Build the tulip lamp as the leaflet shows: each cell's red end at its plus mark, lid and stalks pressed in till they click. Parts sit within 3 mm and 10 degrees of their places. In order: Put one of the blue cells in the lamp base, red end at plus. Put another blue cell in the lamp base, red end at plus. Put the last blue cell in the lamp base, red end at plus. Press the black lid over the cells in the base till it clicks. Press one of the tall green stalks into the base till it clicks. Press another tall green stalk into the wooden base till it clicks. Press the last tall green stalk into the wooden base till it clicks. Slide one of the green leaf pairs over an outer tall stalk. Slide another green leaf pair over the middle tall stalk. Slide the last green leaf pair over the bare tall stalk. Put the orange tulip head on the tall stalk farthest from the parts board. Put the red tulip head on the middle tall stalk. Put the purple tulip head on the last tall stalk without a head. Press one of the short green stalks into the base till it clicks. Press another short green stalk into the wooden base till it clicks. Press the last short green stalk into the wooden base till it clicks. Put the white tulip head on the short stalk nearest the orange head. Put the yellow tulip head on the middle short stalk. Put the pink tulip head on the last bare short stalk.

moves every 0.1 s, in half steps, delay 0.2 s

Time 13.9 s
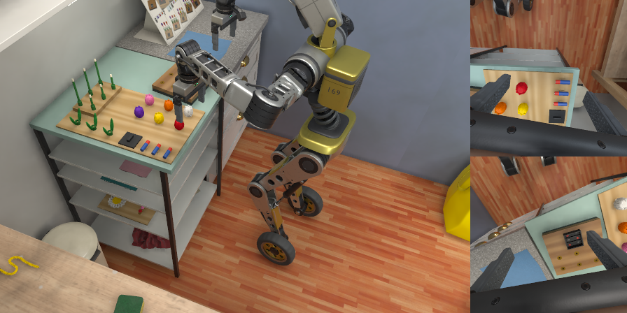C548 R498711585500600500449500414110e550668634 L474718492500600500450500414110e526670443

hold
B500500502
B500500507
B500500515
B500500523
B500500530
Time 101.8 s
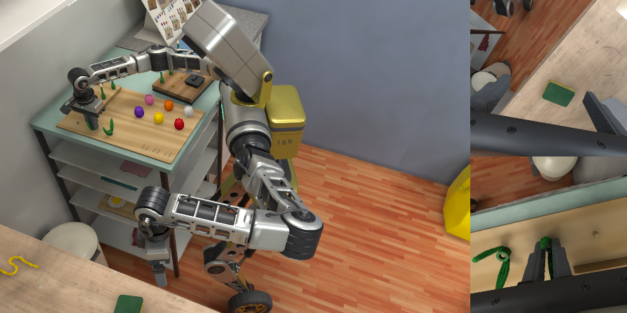C548 R380763515500600500406500535015e440711555 L469718359500600500513500401110e540671351

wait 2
R500500500500500500497
R500500500500500500509
R500500500500500500490
hold
R500500500500500500505
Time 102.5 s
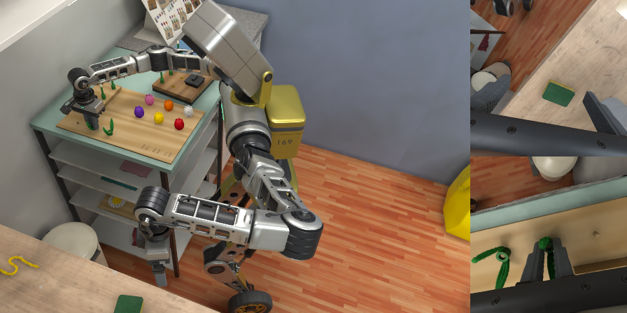C548 R380764515500600500406500535015e440712555 L469718359500600500513500401110e540671351

R500500500500500500505
hold
hold
hold
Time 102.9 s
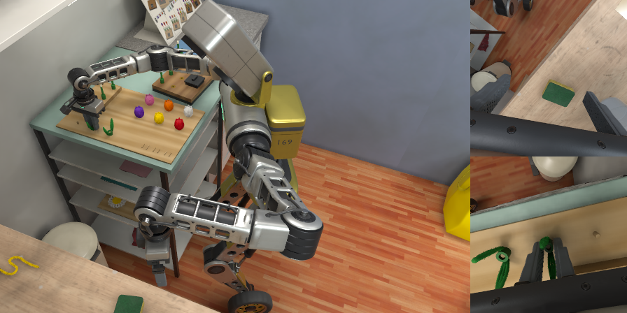C548 R380764515500600500406500535015e440712555 L469718359500600500513500401110e540671351

R500500500500500500497
R500500500500500500509
hold
hold
hold
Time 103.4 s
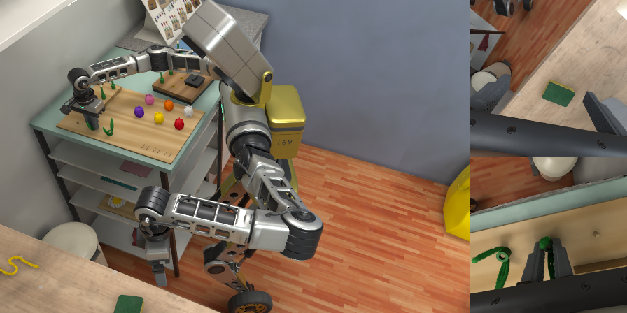C548 R380764515500600500406500535015e440712555 L469718359500600500513500401110e540671351

hold
R500492500
R500484500
R500478500
R501472502
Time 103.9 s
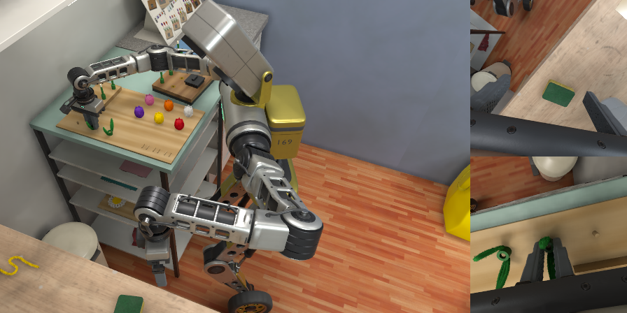C548 R380762515500600500406500535015e440711555 L469718359500600500513500401110e540671351

R513462517
R527452537500502500500
R541450557
R553450572500502500500
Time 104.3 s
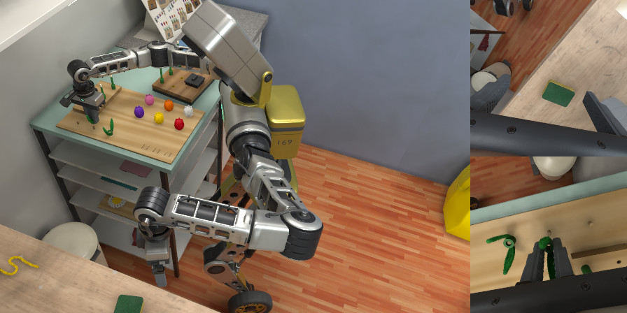C548 R383754519500600500406500535015e442708560 L469718359500600500513500401110e540671351

R560454578500504500500
R560454580
R560454580501502497500
R560456580501504497500
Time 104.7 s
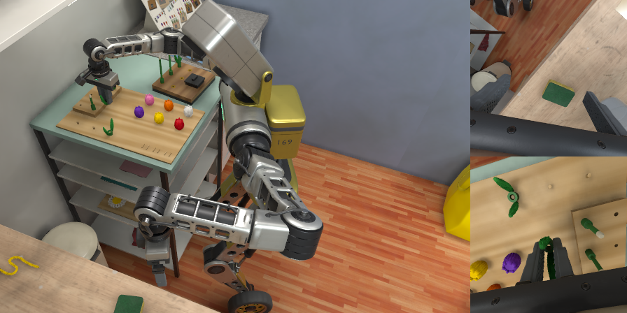C548 R397742538499600500407499537015e453704577 L469718359500600500513500401110e540671351

R561458582499504498500
R561458582
R561460582499502498500
R562462583499504498500
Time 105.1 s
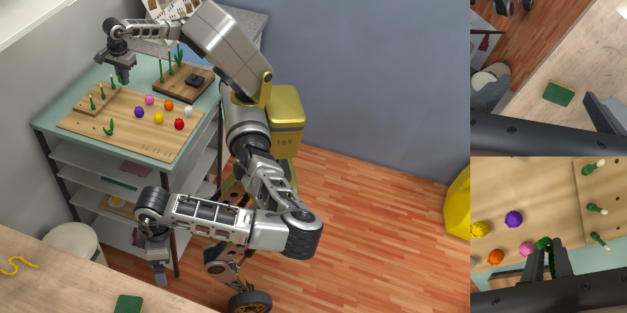C548 R411732556499600500408499539015e467701590 L469718359500600500513500401110e540671351

R562464583
R564466583502504499500
R564468583
R562470583499502498500
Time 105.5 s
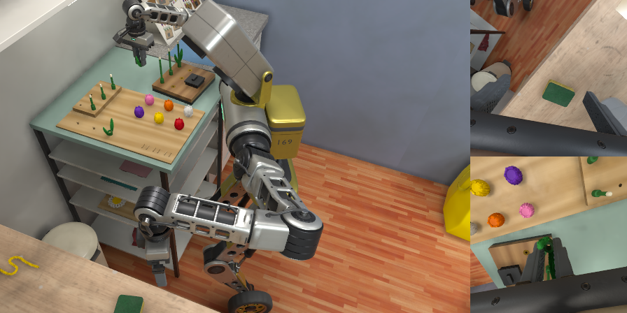C548 R425724574499600500409499542015e485698599 L469718359500600500513500401110e540671351

R563478585499504498500
R562486583
R552492568502502499500
R538494548502502499500
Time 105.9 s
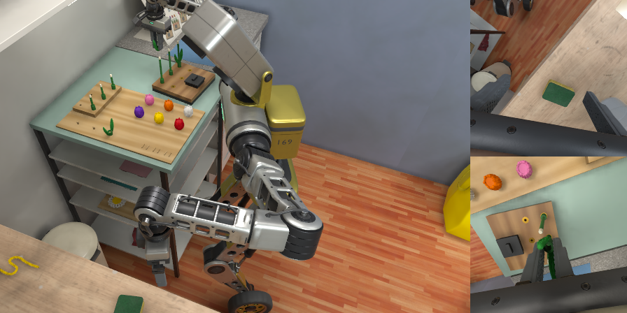C548 R437720591500600500410500544015e502696603 L469718359500600500513500401110e540671351

R518496525
R505500509
hold
hold
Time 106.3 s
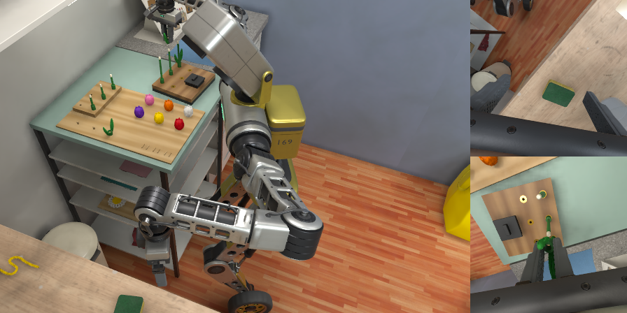C548 R443719597500600500410500544015e507696603 L469718359500600500513500401110e540671351

R499508498500508500500
R497518499500516500500
R499524498500514500500
R500526500500510500500
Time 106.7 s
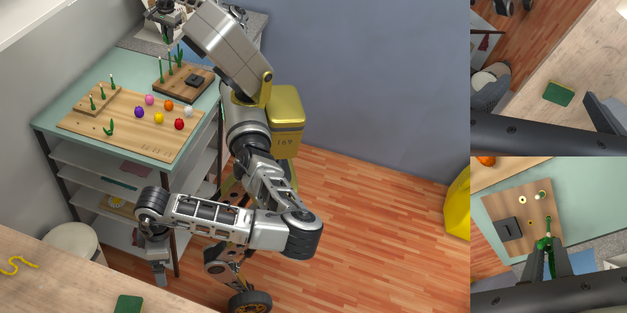C548 R442721597500600500413500550015e508695603 L469718359500600500513500401110e540671351

R500524500
R500522500
R500524500
R500528500
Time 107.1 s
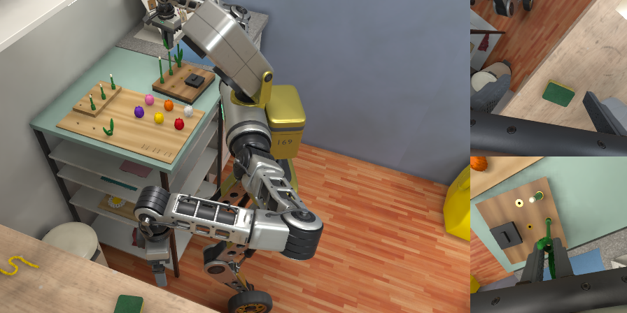C548 R442727597500600500416500554015e510695603 L469718359500600500513500401110e540671351

R500540500
R500552500
R500560500
R500560500
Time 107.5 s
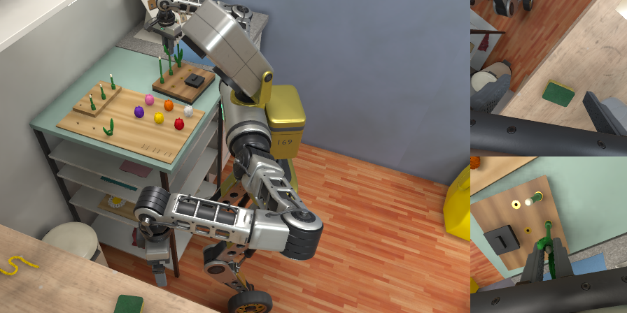C548 R442736597500600500415500553015e513694603 L469718359500600500513500401110e540671351

R501554502
R503546501500500500511
R502526499
R500508500
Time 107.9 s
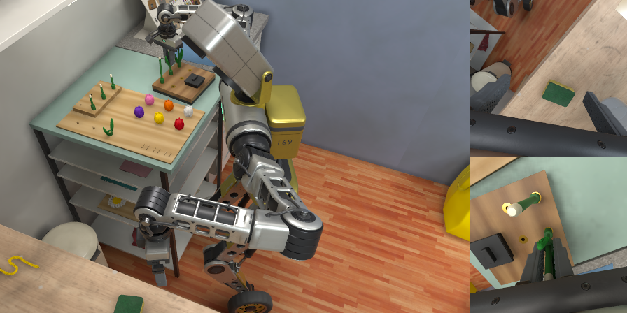C548 R443749597501600500415500553026e514694603 L469718359500600500513500401110e540671351

R500500500
hold
hold
hold
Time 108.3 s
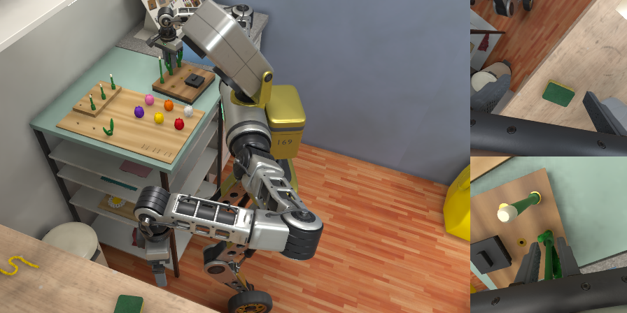C548 R443749597500600500415500553026e514694603 L469718359500600500513500401110e540671351

hold
hold
R500480500
R500458500
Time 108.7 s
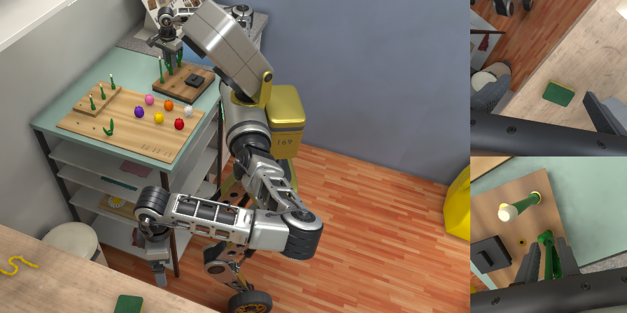C548 R443748597500600500415500553026e514694603 L469718359500600500513500401110e540671351

R500440500
R500428500e490510502
R500426500
R496430495
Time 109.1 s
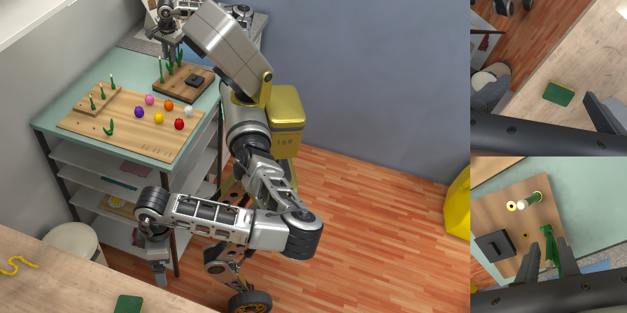C548 R443734597500600500415500553026e513694603 L469718359500600500513500401110e540671351

R486446473
R472464449500496500500
R461482427500494500500
R456496414500494500500
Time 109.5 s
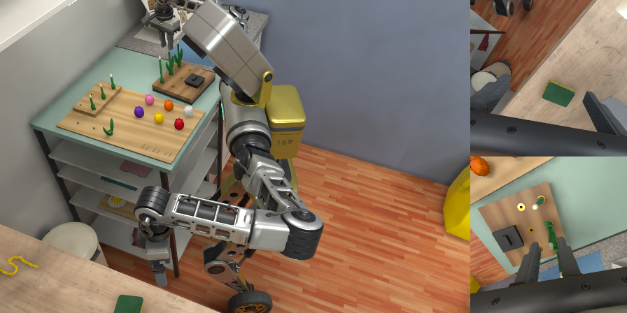C548 R438723589500600500415500552026e505696603 L469718359500600500513500401110e540671351

R455508410500494500500
R454516413500494500497
R454520413500494500497
R454522413498494501500
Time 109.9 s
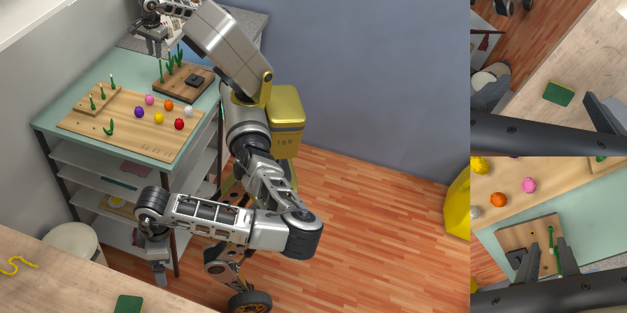C548 R429725572500600501413500548023e489698600 L469718359500600500513500401110e540671351

R456524412498494501500
R456526412500494500500e430508467
R456528414500494500500
R455528415498494501500
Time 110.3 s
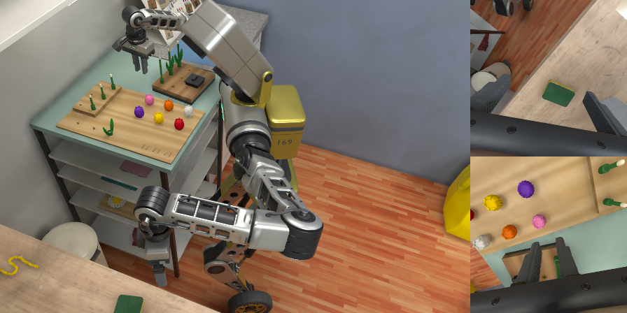C548 R419730553500600500410500544023e473701594 L469718359500600500513500401110e540671351

R455532415498494501500e437504453
R457534416500494500500e440502448
R457534416501494502500e442508443
R457536416501494502500e444512438
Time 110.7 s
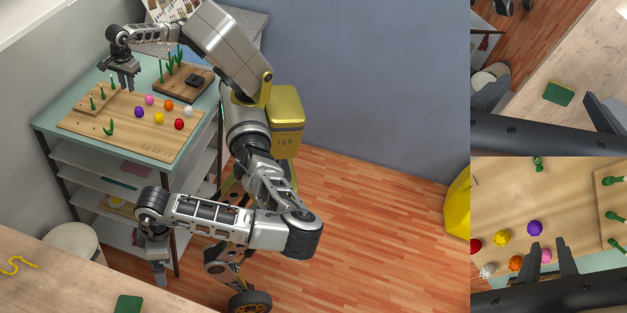C548 R408738531501600500408500540023e458702583 L469718359500600500513500401110e540671351

R458536418498494501500e450512438
R459534421498494501500
R468528437
R477520455501496502500
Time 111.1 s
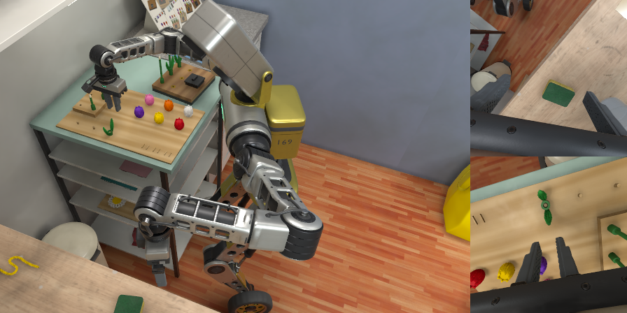C548 R400745515500600500407500536023e446705568 L469718359500600500513500401110e540671351

R487510477
hold
hold
hold
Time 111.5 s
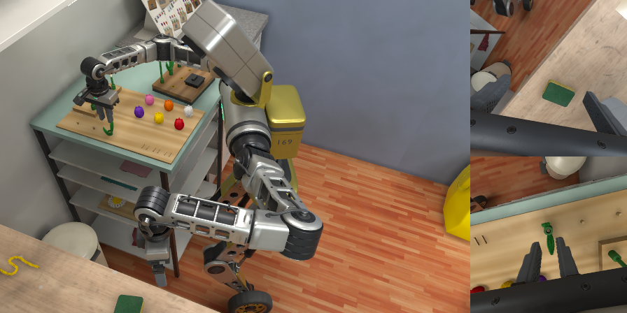C548 R396748509500600500406500534023e443706563 L469718359500600500513500401110e540671351

R500498500
R500490500e500490500 L500490500e500490500
R500476500e500476500 L500476500e500476500
R500468500e500468500 L500468500e500468500
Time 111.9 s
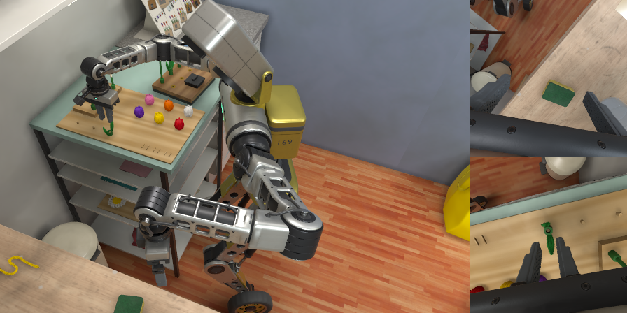C548 R396747509500600500406500534023e443705563 L469717359500600500513500401110e540670351

R502472499e500472500 L500474500e500472500
L500486500
hold
L500500500
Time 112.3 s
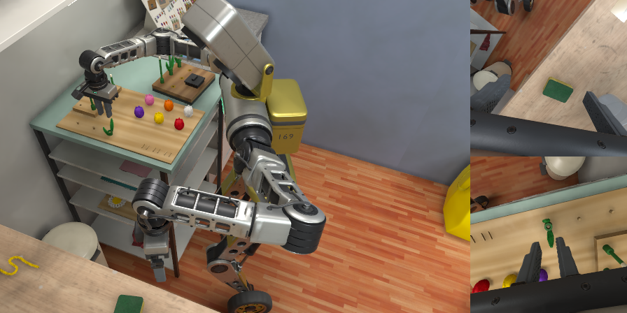C548 R397742509500600500406500534023e443699563 L469711359500600500513500401110e540665351

hold
hold
R498526501
R498554501499500498500
R500570500
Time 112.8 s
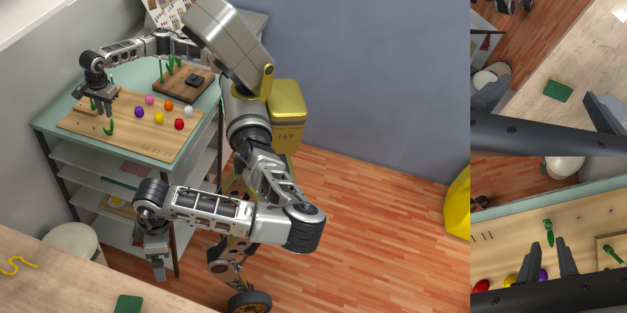C548 R397742509499600500406499534023e443700563 L469711359500600500513500401110e540665352

R500572500
R500568500
R500556500
R499532498
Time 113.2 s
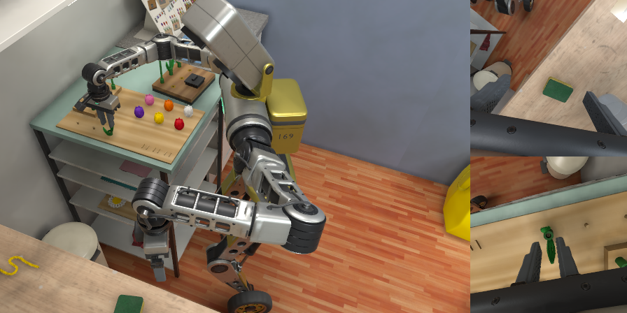C548 R396759509501600500406501535023e444707563 L469711359500600500513500401110e540665352

hold
hold
R501500502500502500491
R501500502
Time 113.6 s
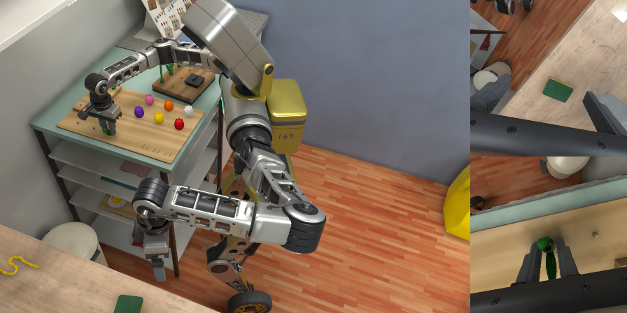C548 R396763509500600500406500534023e445709563 L469711359500600500513500401110e540665352

hold
hold
hold
hold
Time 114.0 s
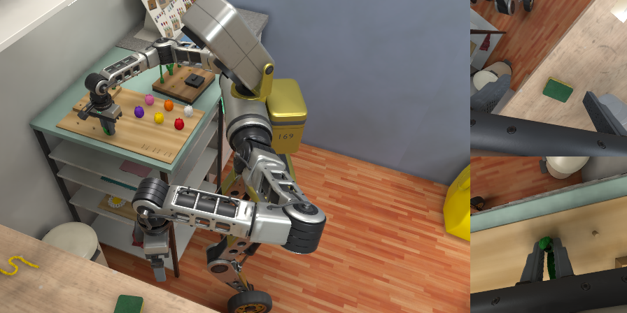C548 R396763509500600500406500535015e445709563 L469711359500600500513500401110e540665352

R500492500
R500484500
R500478500
R501472502
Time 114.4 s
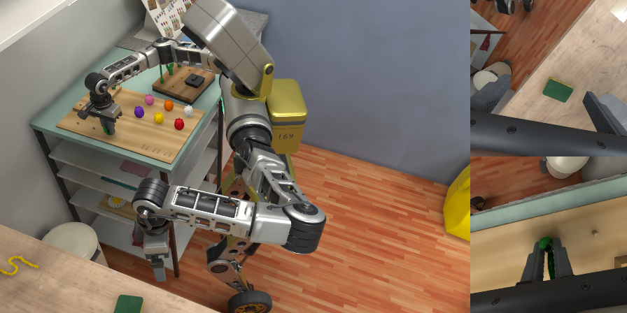C548 R397762509501600500406501535014e445708563 L469711359500600500513500401110e540665352

R508462514
R517452534
R528448556500502500500
R538450571500504500500
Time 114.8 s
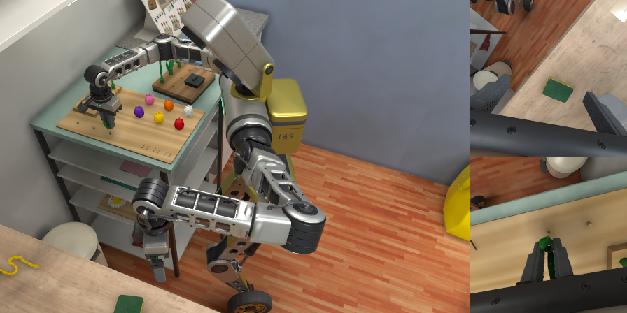C548 R399752515500600500406500535015e446705567 L469711359500600500513500401110e540665352

R541452579
R541452580500504500500
R542452582
R544454582499502498500
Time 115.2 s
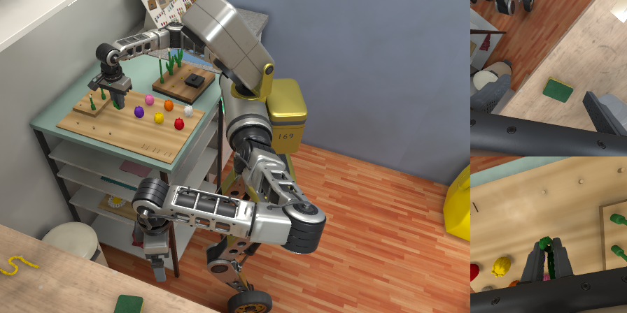C548 R408741532499600500408499538015e457700581 L469711359500600500513500401110e540665352

R542456582499504498500
R542458582
R545462584502504499500
R545464584502504499500
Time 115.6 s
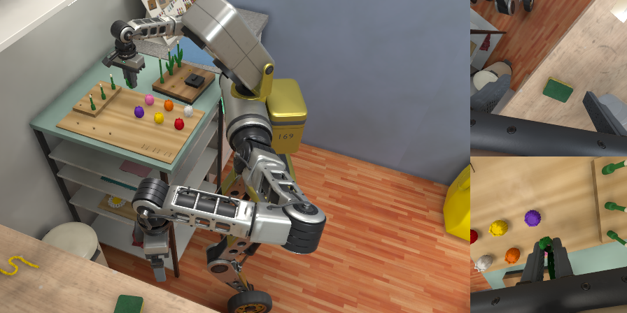C548 R417732548500600499408500540015e471696593 L469711359500600500513500401110e540665352

R543464584499504498500
R544466586499504498500
R544468586
R542472582502504499500
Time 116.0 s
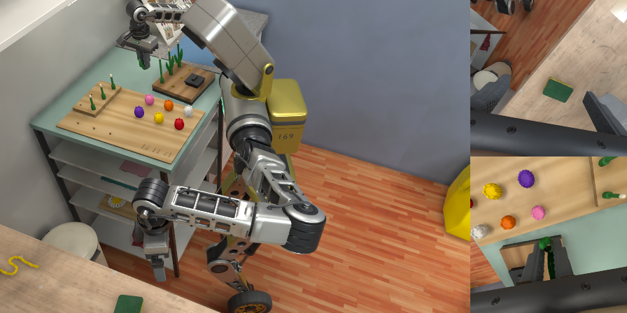C548 R428724569500600499410500543015e487692600 L469711359500600500513500401110e540665352

R534478566
R524484546
R512492525
hold
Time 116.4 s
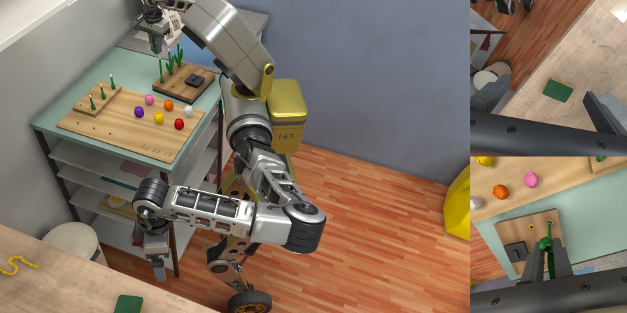C548 R435719582500600500410500544015e499691602 L469711359500600500513500401110e540665352

R500500500500502500500
hold
hold
R502518499
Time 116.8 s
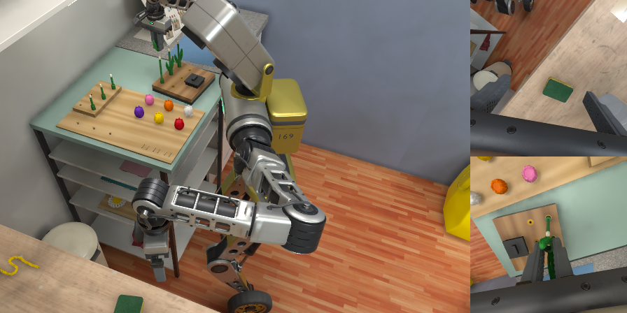C548 R435719583500600500411500545015e499691602 L469711359500600500513500401110e540665352

R501536497
R499536498
R500528500
R500524500
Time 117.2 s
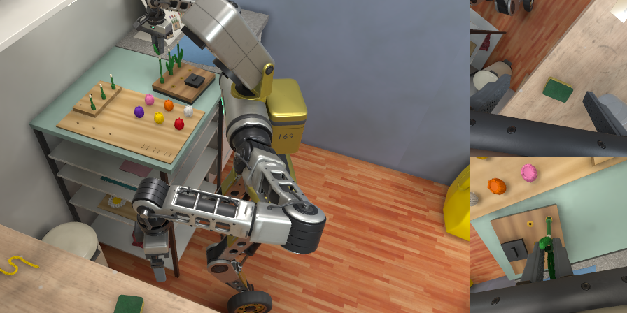C548 R435725582500600500411500545015e501690603 L469711359500600500513500401110e540665352

R500526500
R500538500
R500552500
R501560502
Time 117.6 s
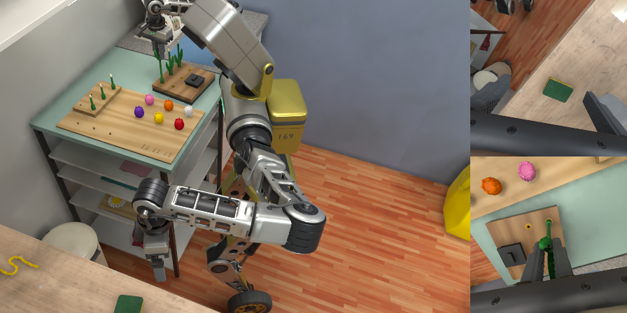C548 R435732582500600500411500545015e503690603 L469711359500600500513500401110e540665352

R501562502
R500558500
R500550500500500500511
R500528500
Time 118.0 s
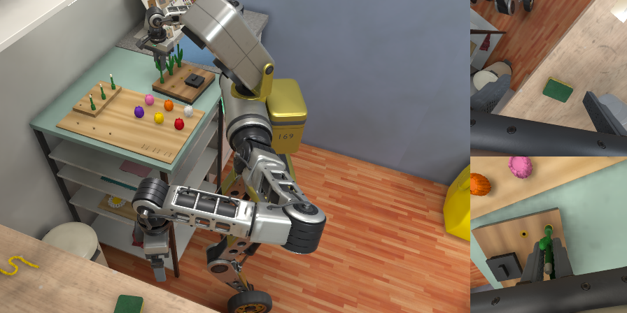C548 R435745582500600500411500545015e504690603 L469711359500600500513500401110e540665352

R500508500
hold
hold
hold
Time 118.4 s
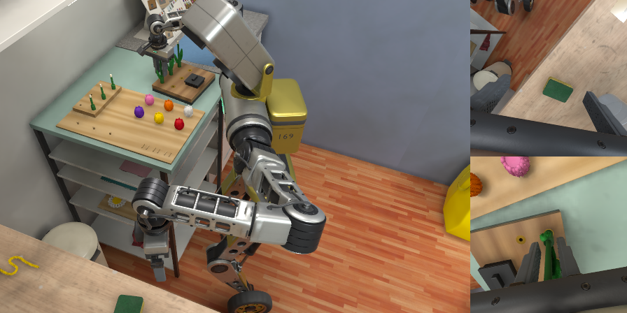C548 R435749582500600500411500545026e504690603 L469711359500600500513500401110e540665352

hold
hold
R500480500
R500458500
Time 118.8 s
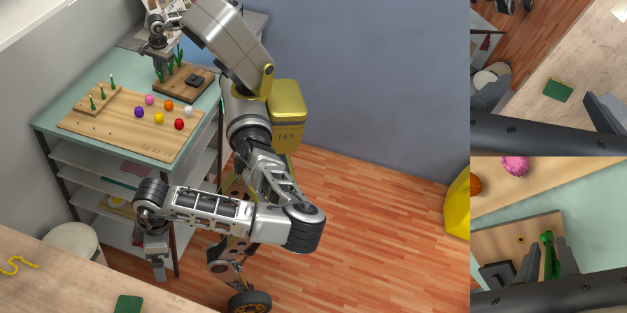C548 R435749582500600500411500545026e504690603 L469711359500600500513500401110e540665352

R500440500
R500428500
R499424498
R499430498500500500503
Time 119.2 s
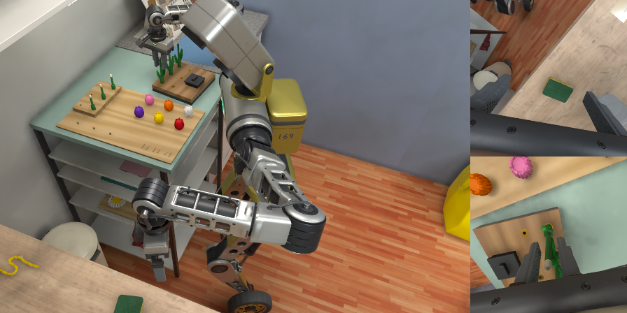C548 R435734582500600500411500545026e504690603 L469711359500600500513500401110e540665352

R494452490498510501500
R490474478496522501500
R485494472494528502500
R483506468493532505504
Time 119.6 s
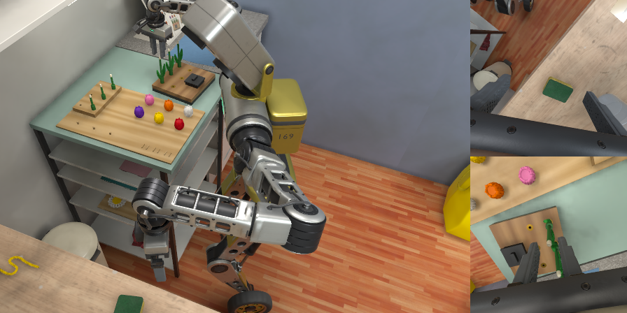C548 R434725580499600498415500552029e500690603 L469711359500600500513500401110e540665352

R483512466493534505500
R483514466493534505500
R483514466494534507500
R483514466494532507505
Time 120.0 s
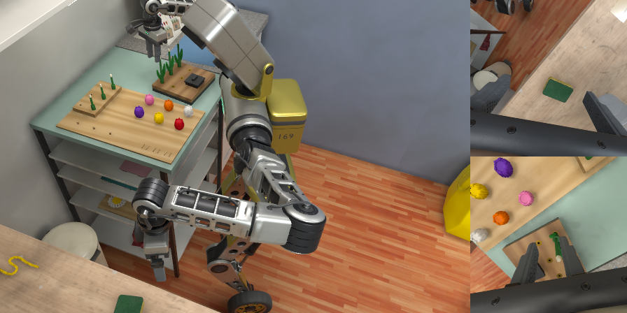C548 R430727572494600494433500574033e498691602 L469711359500600500513500401110e540665352

R481514467494532507500
R482516469497534508500
R482516469497534508500
R482516469497534508505
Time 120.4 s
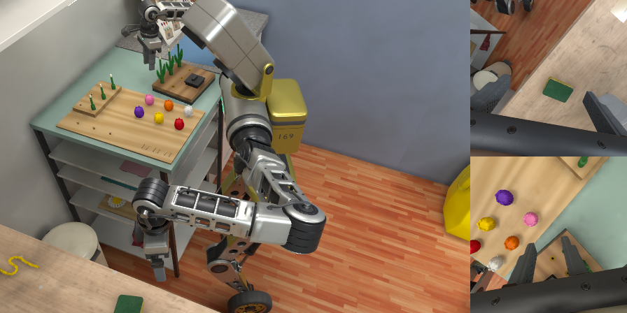C548 R426730565488599493451500587038e495692602 L469711359500600500513500401110e540665352

R482518469497534508500
R483520468497534508500
R483522468497532508500e481502496
R482522470498532507500e476502494
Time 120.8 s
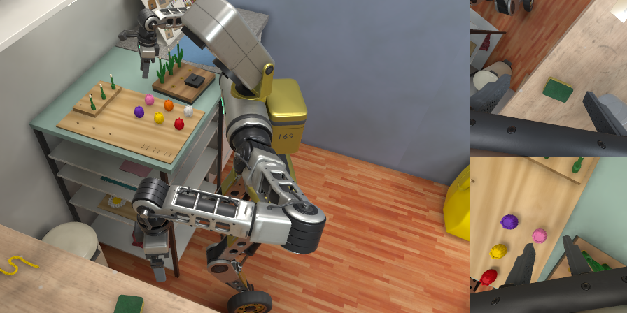C548 R422734558480598495476500597043e492693601 L469711359500600500513500401110e540665352

R482524469499534509500e474504493 Le501498502
R482524469499534509503
R482522470499534509500
R483526472501534508500
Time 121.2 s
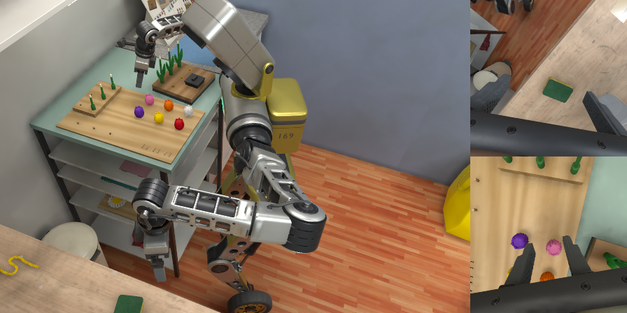C548 R418739551473596500501500600045e486694599 L469712359500600500513500401110e540664352

R482526470501534508500
R485524472501532508500
R488520479502526506500
R490516485501518504500
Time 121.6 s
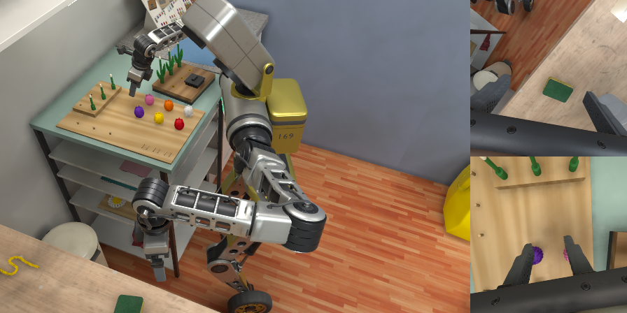C548 R414746544468594509529500596046e477697596 L469711359500600500513500401110e540664352

R495508491501510502500
hold
hold
B499500500
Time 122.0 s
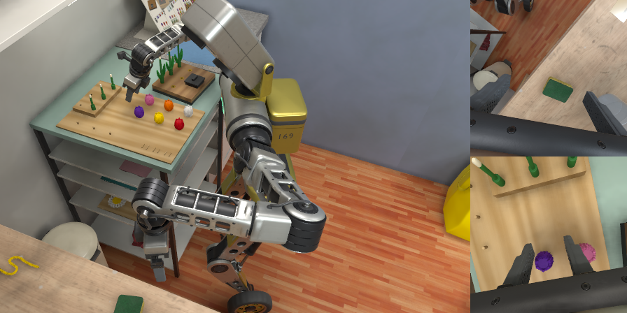C548 R413747543468594512535500594046e474699594 L469711359500600500513500401110e540664352

B491500500
B476500500
B461500500
B451500501
B448500501
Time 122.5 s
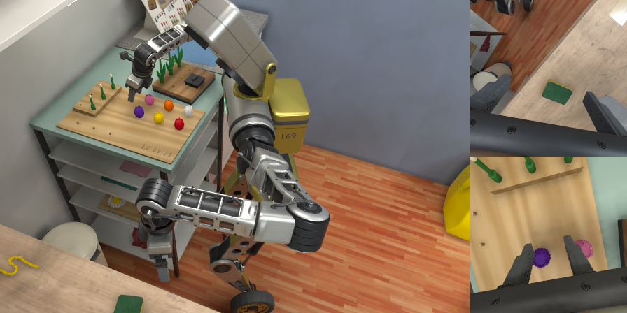C548 R422747544468594512535500594046e483699595 L478712360500600500513500401110e549664353

B452500500
B461500500
B476500500
hold
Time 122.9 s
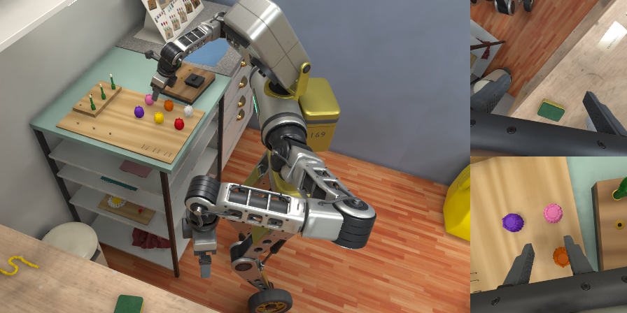C548 R442747546468594512535500594046e504699598 L498711363499600500513500401110e571664355

hold
hold
hold
hold
